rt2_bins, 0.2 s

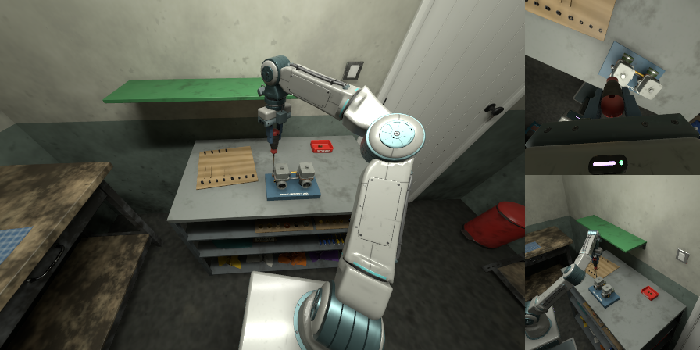R 563 191 294, -3 -3 -100, 69 -72 0, 31. Camera 3 161 672, 69 9 -72, 13 -99 0

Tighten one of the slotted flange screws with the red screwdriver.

0 123 125 126 128 128 128 202
